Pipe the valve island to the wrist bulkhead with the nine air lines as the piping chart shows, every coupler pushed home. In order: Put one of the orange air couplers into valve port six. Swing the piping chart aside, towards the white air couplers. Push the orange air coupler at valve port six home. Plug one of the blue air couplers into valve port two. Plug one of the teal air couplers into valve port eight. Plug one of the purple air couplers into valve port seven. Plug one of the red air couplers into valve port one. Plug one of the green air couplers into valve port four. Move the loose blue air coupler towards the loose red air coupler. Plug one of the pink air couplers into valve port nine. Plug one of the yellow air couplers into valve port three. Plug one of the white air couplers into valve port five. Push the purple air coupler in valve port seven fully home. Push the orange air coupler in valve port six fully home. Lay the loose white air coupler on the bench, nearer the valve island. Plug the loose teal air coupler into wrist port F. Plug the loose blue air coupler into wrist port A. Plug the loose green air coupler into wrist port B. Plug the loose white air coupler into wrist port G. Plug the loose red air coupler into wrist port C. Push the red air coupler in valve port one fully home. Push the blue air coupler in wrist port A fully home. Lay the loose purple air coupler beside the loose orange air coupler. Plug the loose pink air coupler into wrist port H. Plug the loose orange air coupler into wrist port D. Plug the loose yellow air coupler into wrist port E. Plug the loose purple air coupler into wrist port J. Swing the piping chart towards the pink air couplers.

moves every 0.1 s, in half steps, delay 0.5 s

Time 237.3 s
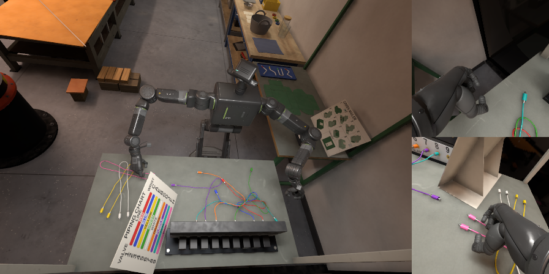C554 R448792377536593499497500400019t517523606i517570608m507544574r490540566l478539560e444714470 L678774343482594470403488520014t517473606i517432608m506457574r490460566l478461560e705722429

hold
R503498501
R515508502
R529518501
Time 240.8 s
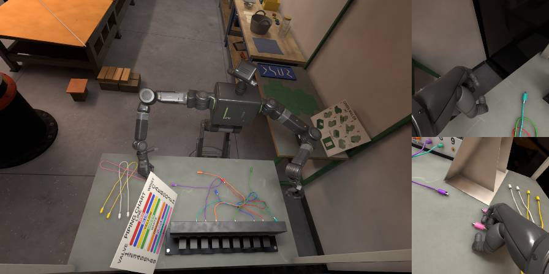C554 R458804377536593498495500400015t517526607i517567608m507544574r490540566l478539560e444714464 L678774343482594470403488520014t517473606i517432608m506457574r490460566l478461560e705722429

Rt500504500i501495500
Rt500502500i500499500
Rt500505498i501495497m500500499r500500499l501500499
Rt501511494i502490493m500500497r500500497l501500497
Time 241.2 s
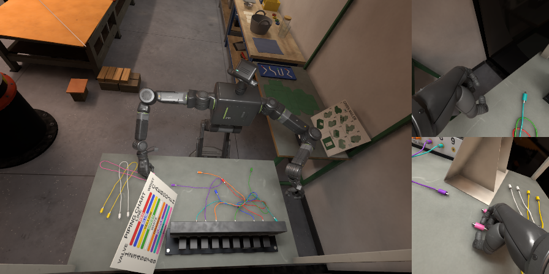C554 R458804377536593498495500400008t518529606i518561608m507544574r490540566l478539560e444714464 L678774343482594470403488520014t517473606i517432608m506457574r490460566l478461560e705722429

R500498500t501512493i502488492
R500492500t500506497i501492496m500500497r500500497l501500497
R500486500t500504498i498494497m500500497r500500497
R503478501t501504498m500500497r500500497l500500498
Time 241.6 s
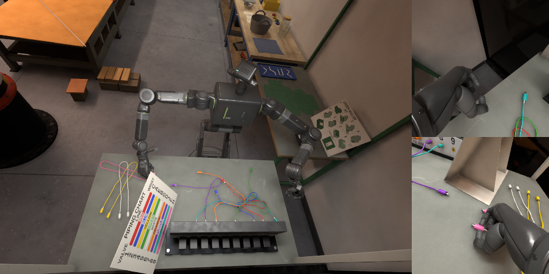C554 R458804377536593498495500400004t518532607i519558608m507544574r490540566l478539560e444714464 L678774343482594470403488520014t517473606i517432608m506457574r490460566l478461560e705722429

R503470501m500500497r500500497l500500498
R501460502t501504497i501494497m500500497r500500497l500500498
R500458500
R500470500m500500497r499501498l500501498
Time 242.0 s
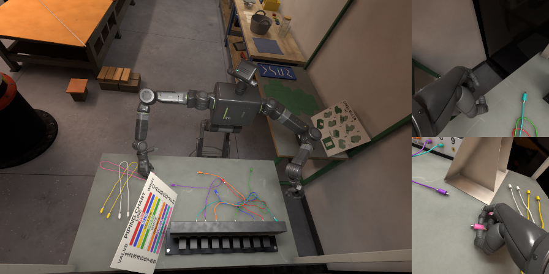C554 R458804377536593498495500400001t517534606i523557607m507544571r490540563l479539556e444714465 L678774343482594470403488520014t517473606i517432608m506457574r490460566l478461560e705722429

hold
hold
R503494501m500501499r500501499l500501499
R503468501
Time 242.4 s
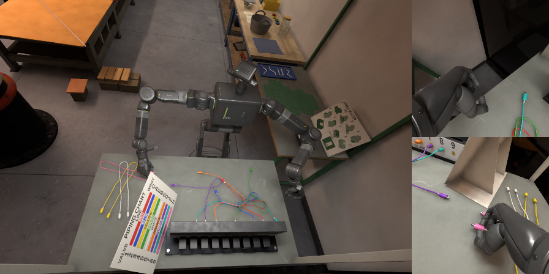C554 R458799377536593498496500400002t518534606i519557607m507544567r491540559l479539554e444714468 L678774343482594470403488520014t517473606i517432608m506457574r490460566l478461560e705722429

R503436501
R507406503497504502500r500502499
R513388506493508504500
R517378508490510506500t500505497
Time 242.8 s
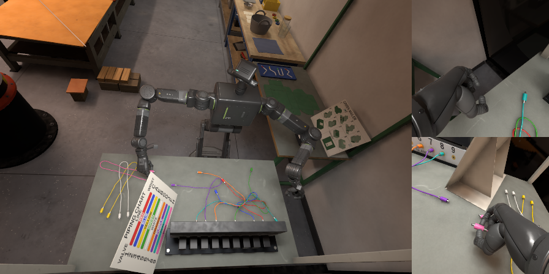C554 R458795377536593498495500400002t518534606i519557607m507544564r490540557l479540552e444714470 L678774343482594470403488520014t517473606i517432608m506457574r490460566l478461560e705722429

R517376508490510506500t501507496i502492496
R518380510489512505500t501509495i502491495
R520380509489512505500t501510494i502489494
R520380509487514506500t501511493i502488493
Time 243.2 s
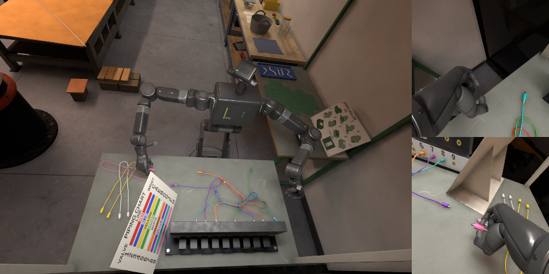C554 R458785377536593497495499400002t518534606i519557607m507545563r490542556l478541551e444713475 L678774343482594470403488520014t517473606i517432608m506457574r490460566l478461560e705722429

R520380509485514507500t501513493i502486492
R518380510483518506500i503487492e507506522
R518380510479520508500t501515492i503485492
R517378508477522508500t502513493i503486493m500500499
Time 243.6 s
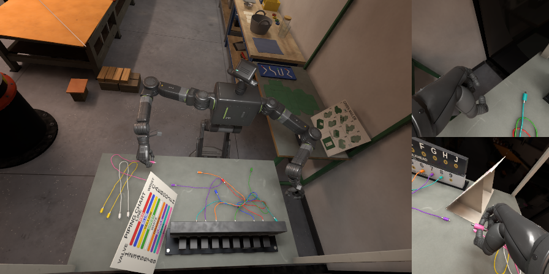C554 R461761378531594488487492401002t518534606i519557607m507545563r490543556l478541551e446711486 L678774344482594470403488520014t517473606i517432608m506457574r490460566l478461560e705722429

R516382506474524507500t502515492i503485492
R513388506471526507500
R512394507468526506500i503485491e498508494
R510402505468524506500e495512489
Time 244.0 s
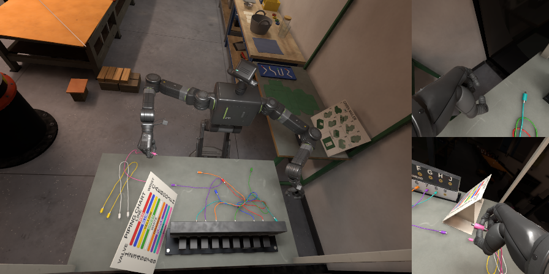C554 R464738380525594476478481404001t518534606i519557607m507545563r490543556l478541551e447710492 L678774344482594470403488520014t517473606i517432608m506457574r490460566l478461560e705722429

R509408504465524505500t502513493i503486492
R508414502467524504500t501511494i502488494
R508416502466524503500t501510495i502490495
R507418503465524501500t501509496
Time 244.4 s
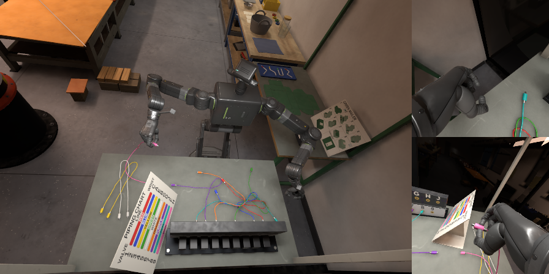C554 R466715381514589456464463414001t518534606i519556608m507545562r490543556l478541551e448711493 L678774344482594470403488520014t517473606i517432608m506457574r490460566l478461560e705722429

R508420502464522499500t501510495i502489494
R508420502464520499500t501509495i502490494
R507418503462520500500t501507496i502492496
R507418503462518500500
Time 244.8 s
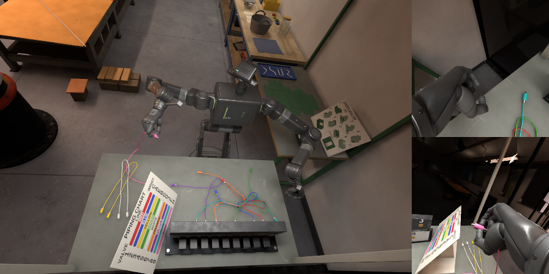C554 R467696381502577436452444432001t518534606i518556608m507545562r490543556l478541551e447712490 L678774344482594470403488520014t517473606i517432608m506457574r490460566l478461560e705722429

R507418503463518498500t500509495i501490494
R507420500462516496500t500508496i501491495
R507420500462516496500t500507497i501492496
R506422501462514496500t501508496i502491495
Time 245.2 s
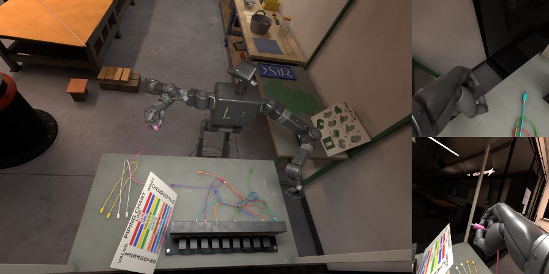C554 R468680381491560420444431455002t518534606i518557608m507545562r490543556l478541551e445711484 L678774344482594470403488520014t517473606i517432608m506457574r490460566l478461560e705722429

R506420501461514494500t501507497i501492496
R506420501459512495500t501509496i502491495
R508420502458510494500t501508496
R508420502458508494500t501510495i502490494e513482435
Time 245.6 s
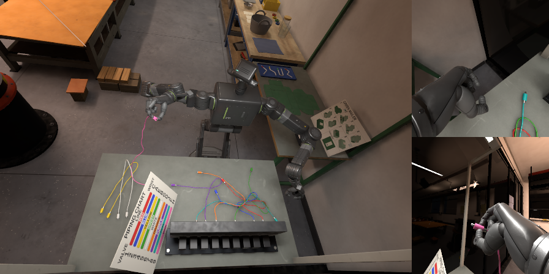C554 R468663382481538409439423481002t518534606i518557608m507545562r490543556l478541551e444709473 L678774344482594470403488520014t517473606i517432608m506457574r490460566l478461560e705722429

R506420501460508493500t501511494i501488493
R506418501458506494500t500507496i500492495
R506422501460504493500t501507496
R507420503458502494500t501509496i498491495
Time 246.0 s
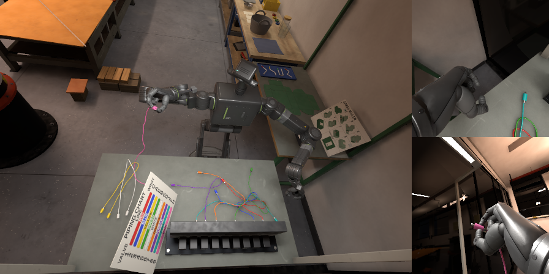C554 R469646382473514405435424507002t518534607i519557608m507545562r490543556l478541551e444707459 L678774343482594470403488520014t517473606i517432608m506457574r490460566l478461560e705722429

R507422503460502493500t501508496i501492496
R506434501465502494500t501507496
R504450502475500495500t501509495i502491495
R502472503485500498500t501508496i502492496
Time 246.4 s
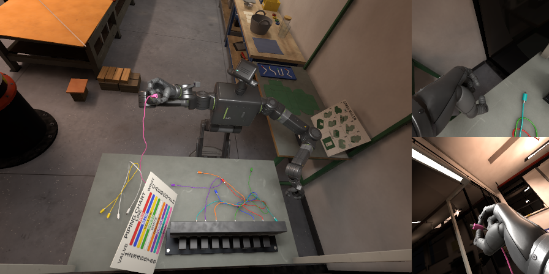C554 R470630382469489406433433530002t518534606i522556608m507545562r490543556l478541551e447703446 L678774343482594470403488520014t517473606i517432608m506457574r490460566l478461560e705722429

Rt501507496
hold
hold
hold
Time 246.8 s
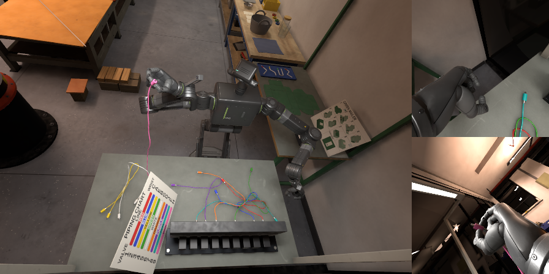C554 R471615382466466412430446547002t518534607i518557608m507545562r490543556l478541551e452699434 L678774343482594470403488520014t517473606i517432608m506457574r490460566l478461560e705722429

hold
R500498500
R498498501
hold
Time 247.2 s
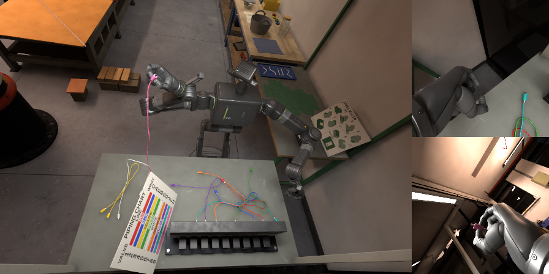C554 R471611383466461415429451551002t519534606i520557608m507545562r490543556l478541551e453698431 L678774343482594470403488520014t517473606i517432608m506457574r490460566l478461560e705722429

hold
hold
hold
hold
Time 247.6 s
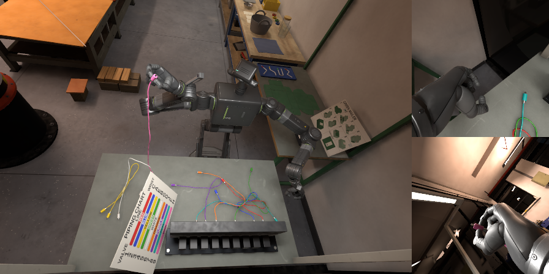C554 R471611383466461415430450551002t519534606i520557608m507545562r490543556l478541551e453699431 L678774343482594470403488520014t517473606i517432608m506457574r490460566l478461560e705722429

hold
hold
hold
hold
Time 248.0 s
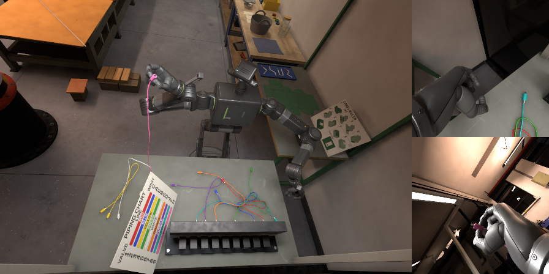C554 R471611383466461415430450551002t519534606i520557608m507545562r490543556l478541551e453699431 L678774343482594470403488520014t517473606i517432608m506457574r490460566l478461560e705722429

hold
hold
R498498501496498493500
R497498499491498487500
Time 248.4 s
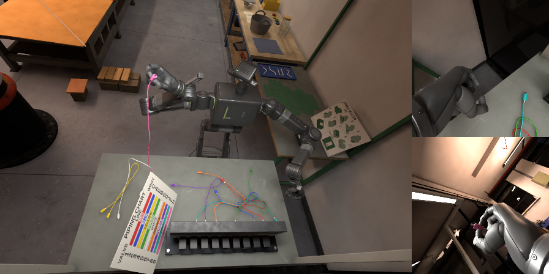C554 R471611383466461415430450551002t519534606i520557608m507545562r490543556l478541551e453699431 L678774343482594470403488520014t517473606i517432608m506457574r490460566l478461560e705722429

R495500496487498480500e515488476
R494500494485500476500
R492498495483500473500
R494498494483500473500
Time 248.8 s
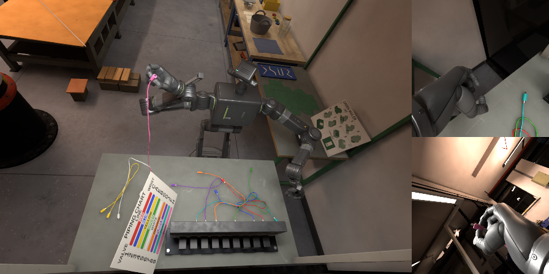C554 R471611383466461415430450551002t519534606i520557608m507545562r490543556l478541551e453699431 L678774343482594470403488520014t517473606i517432608m506457574r490460566l478461560e705722429

R495498496486500478500
R496502498489500483500
R504522502
R514546503e494514506
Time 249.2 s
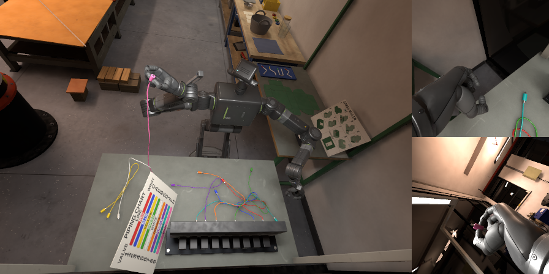C554 R469611382462459417424463553002t519534606i520557608m507545562r490543556l478541551e455697427 L678774343482594470403488520014t517473606i517432608m506457574r490460566l478461560e705722429

R525568503502500499500e488526510
R534582502t501508496i501490494e492530505
R543584501505498497500t500510495i501489493
R551582498508498497500t501512494i502487492e519548467 Le501500502
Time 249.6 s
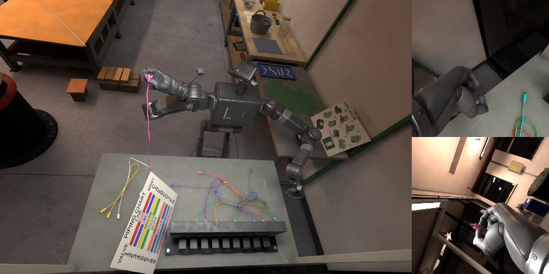C554 R468611381456457421419481556002t519534606i520557608m507545562r490543556l478541551e460695421 L678774343482594470403488520014t517473606i517432608m506457574r490460566l478461560e705722429

R558580498512498497500t501514493i503486492e553588423
R563588498514498496500t502515491i504485490e585618403
R565594498515500493500e604624407
R568596499515500493500e612616426
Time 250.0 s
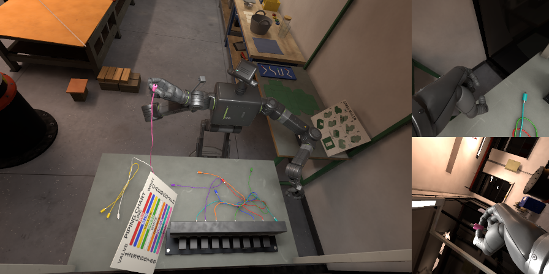C554 R472623381455458421419482556002t519534606i519557608m507545562r490543556l478541551e458700422 L678774343482594470403488520014t517473606i517432608m506457574r490460566l478461560e705722429

R569594501515500493500t501515492i503485490e610606446
R570594502515500493500e612604464
R570592502515500493500e616604481
R571594500515498493500e622610498
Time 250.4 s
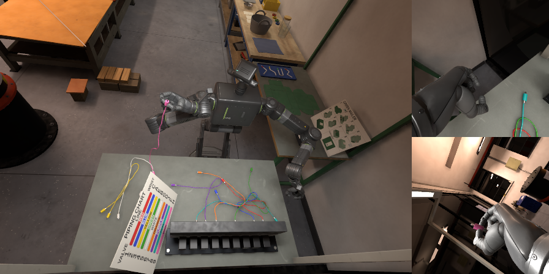C554 R483641381456464418417480553002t518534606i519556608m507545562r490543556l478541551e466715411 L678774343482594470403488520014t517473606i517432608m506457574r490460566l478461560e705722429

R571594500516498495500e625616517
R571592500516498495500e627616540
R568592499516498495500e617606556
R567594497516498492500e594590566
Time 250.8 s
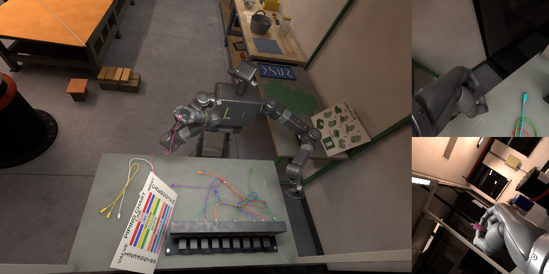C554 R497660380456474414416478550001t519534606i519556608m507545562r490543556l478541551e487736399 L678774343482594470403488520014t517473606i517432608m506457574r490460566l478461560e705722429

R558598491518498491500t502512493i502487492e578580574
R550598482522496490500t502512494i502488493e557564570
R538602471527494487500i502487492e549554569
R525600461532492484500t501508496i502491495l500501499e535540558
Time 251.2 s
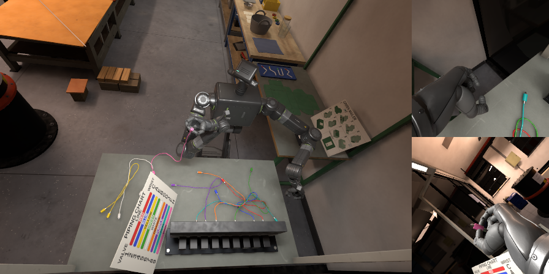C554 R511679380456485411414477546001t518534606i519556608m507545562r490543556l478541551e511758402 L678775343482594470403488520014t517473606i517432608m506457574r490460566l478461560e705722429

R512596452536492482500t500507497i501492496e525528543
R499590446537490484500t500508496i501491495
R491586442538490481500t500510495i502490494e502510515
R485582439538490481500t501511494i502488493l500500501e496504505
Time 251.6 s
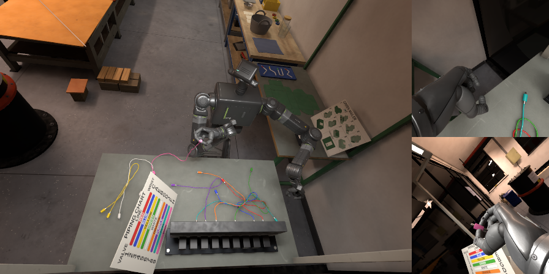C554 R524699378458499409412476541002t519534606i519556608m507545562r490543556l478541551e527774416 L678775343482594470403487520014t517473606i517432608m506457574r490460566l478461560e705722429

R482578438536490479500t502513493i503487492e497500499
R480576439536488479500t502515492i501485490e495498496
R481574441535488477500t503516491i500484489e494494490
R481574441536490479500i502485490e497494488
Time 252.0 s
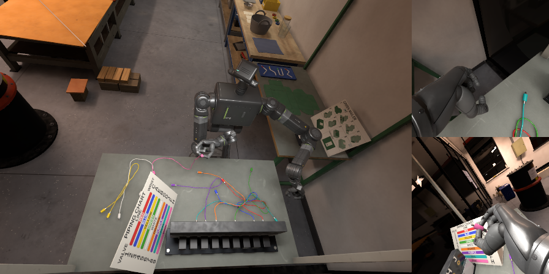C554 R528719369464524410408477531002t518534607i518556608m507545562r490543556l478542550e532781425 L678774343482594470403488520014t517473606i517432608m506457574r490460566l478461560e705722429

R482576438535490477500e503492486
R482576438534490478500e497488481
R482574438533488477500e494486475
R480574439533488477500e496482472
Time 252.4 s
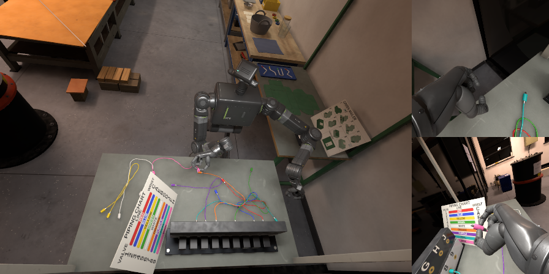C554 R525736356475550417403484520002t518534606i519556608m507545562r490543556l478542551e532781426 L678774343482594470403488520014t517473606i517432608m506457574r490460566l478461560e705722429

R479574437533488474500e489478469
R481574436532490475500e489472464
R480574435530490476500e491468460
R484574434528492477500e497466459
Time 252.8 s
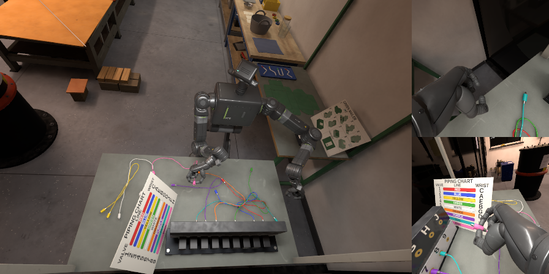C554 R523753344489571430401495511002t519534606i520556608m507545562r490543556l478542551e531780423 L678775343482594470403488520014t517473606i517432608m506457574r490460566l478461560e705722429

R487568435523492480500
R490560435518494484500
R492550439511496491500
R496544441
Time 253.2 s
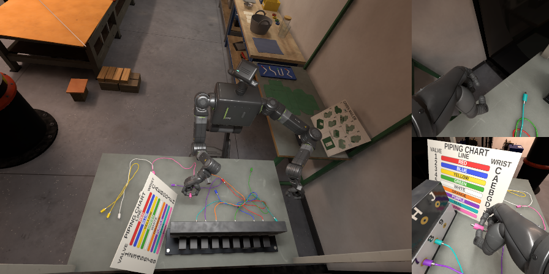C554 R520769333506585448401509504002t519534606i520556608m507545562r490543556l478542551e529775417 L678774343482594470403488520014t517473606i517432608m506457574r490460566l478461560e705722429

R499534451
R500524460
R498512475
hold
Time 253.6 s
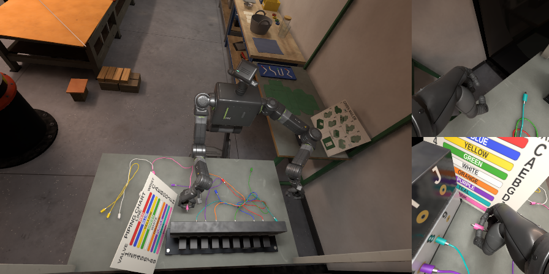C554 R518784320520591464403522502002t519534606i520556608m507545562r490543556l478542551e529769409 L678775343482594470403488520014t517473606i517432608m506457574r490460566l478461560e705722429

Rt502513493i502487492
Rt501508496i501491495l501500499
Rt501507497i501493496
hold
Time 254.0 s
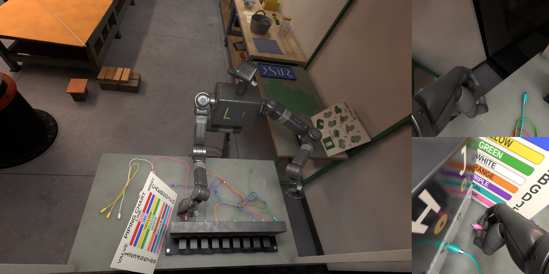C554 R518792310522591466403524502002t519534606i520556608m507545562r490543556l478542551e529762403 L678775343482594470403488520014t517473606i517432608m506457574r490460566l478461560e705722429

R498498501
R496498500
R496496500
hold
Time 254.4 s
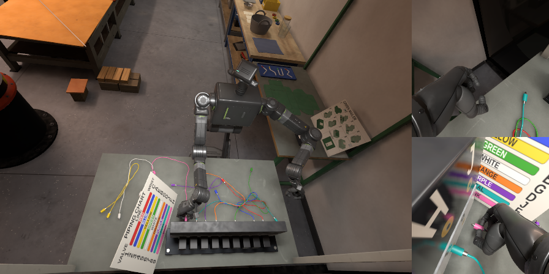C554 R518792309522591466403524501002t519534606i519556608m507545562r490543556l478542551e529761403 L678774343482594470403488520014t517473606i517432608m506457574r490460566l478461560e705722429

hold
hold
R498498497
R499498491501498497500
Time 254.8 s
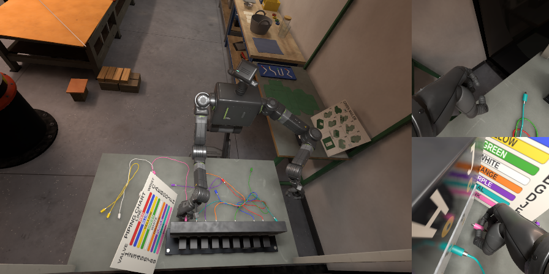C554 R518792309522591465403524501002t519533607i518556608m507545562r490543556l478542550e529761403 L678775343482594470403487520014t517473606i517432608m506457574r490460566l478461560e705722429

R500496486
R500496486
R499498487
R500498488
R498498489
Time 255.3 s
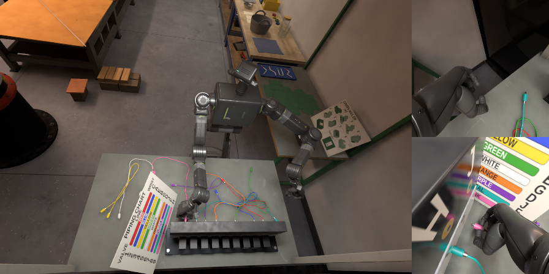C554 R518792308522591465403524501002t519533607i518556608m507545562r490543556l478542550e529761402 L678775343482594470403487520014t517473606i517432608m506457574r490460566l478461560e705722429

R500496488
R500496488
R500496486t501509495i502491495l500500501
R502498485t501510495i502489494
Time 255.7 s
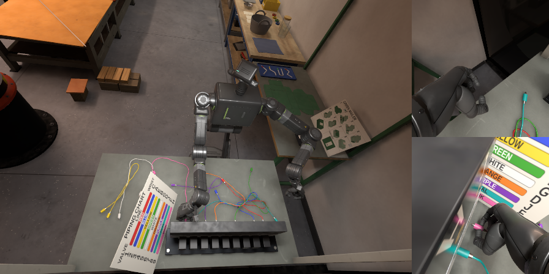C554 R518792305523591466403525501002t519533607i518556608m507545562r490543556l478542550e529757400 L678775343482594470403488520014t517473606i517432608m506457574r490460566l478461560e705722429

R503496486t502511494i503488493
R502494489t502513493i503486491
R499492491t503514492i504485490
R497494495t503515492i504484490
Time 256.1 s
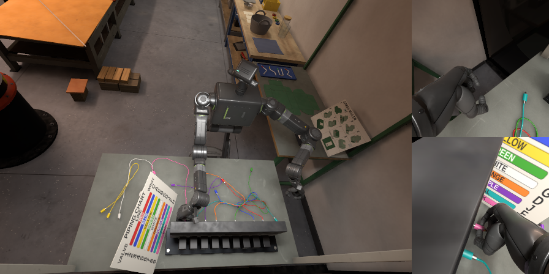C554 R518792303523591466403525501002t518534606i518557608m507545562r490543556l478542550e529755398 L678774344482594470403488520014t517473606i517432608m506457574r490460566l478461560e705722429

R495498496
R496502498
R498504497
R498502497
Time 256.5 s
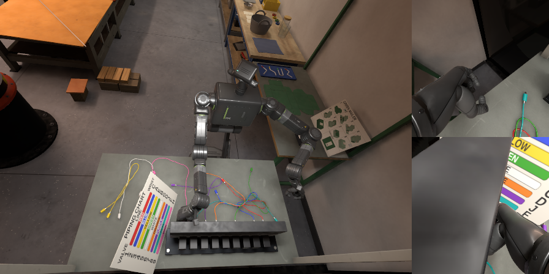C554 R519792301523591466403525501002t517534606i518557608m507545562r490543556l478542551e529752396 L678775343482594470403488520014t517473606i517432608m506457574r490460566l478461560e705722429

R498500497
hold
hold
R498500504
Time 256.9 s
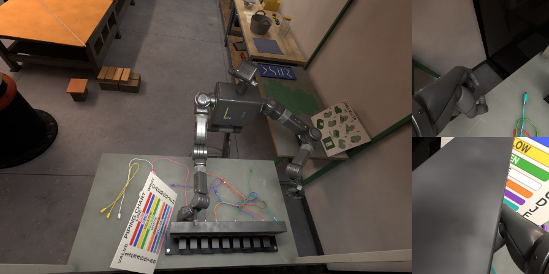C554 R519792301523591466403525501002t517534606i518557608m507545562r490543556l478542551e529751396 L678774343482594470403487520014t517473606i517432608m506457574r490460566l478461560e705722429

R499500513
R498500523
R497500533
R497500535
R497498533t501511494i503488492
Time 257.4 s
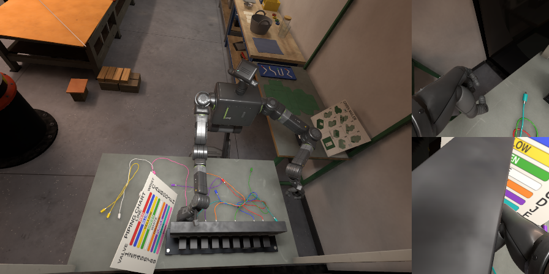C554 R519792301523591466403525501002t517534606i518557608m507545562r490543556l478542551e529751396 L678774343482594470403488520014t517473606i517432608m506457574r490460566l478461560e705722429

R497498521t500506497i501492495l500500499
hold
R498498504i502492495
Rl501500500
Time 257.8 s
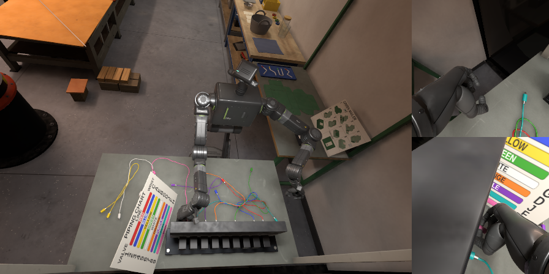C554 R519792304523591466403525501002t519534606i518556608m507545562r490543556l478542551e529756399 L678775343482594470403487520014t517473606i517432608m506457574r490460566l478461560e705722429

hold
hold
hold
R499472503499492503500
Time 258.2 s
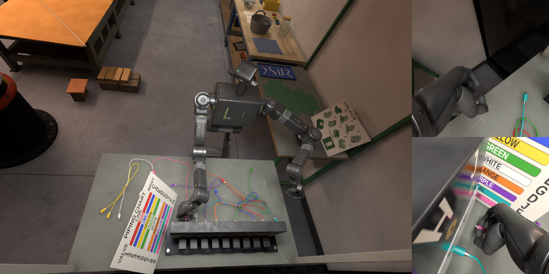C554 R518792308523591466403525501002t518534606i518557608m507545562r490543556l478542550e529760402 L678774343482594470403488520014t517473606i517432608m506457574r490460566l478461560e705722429

R502446506498484508500
R512436530499474513500
R526452559498468515500
R538474585495464515500t501507497i501491495e490568563
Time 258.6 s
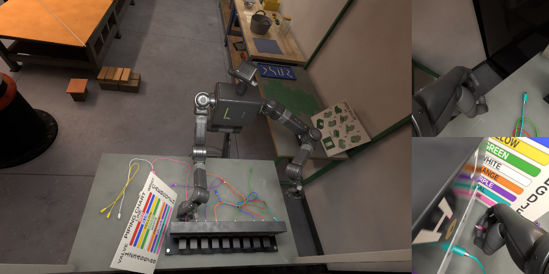C554 R518792308523591466403525501002t518534606i519557608m507545562r490543556l478542550e529760402 L678775343482594470403487520014t517473606i517432608m506457574r490460566l478461560e705722429

R545490597495464515500t501509496i502489494e486574575
R545510600495464515500t501510495i502488493
R540530588494464513500t501512494i501487491
R528558563493468512500t502514492i499485489e450552577
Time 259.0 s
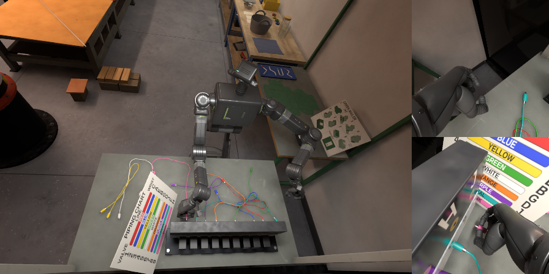C554 R519784310522592467402520491002t518534606i519557608m507545562r490543556l478542550e529762403 L678775343482594470403487520014t517473606i517432608m506457574r490460566l478461560e705722429

R515578535495472510500t502516491e421530558
R502580515497480507500e418512538
R499566506499488503500e441504523
R498548504498494501500e468502516
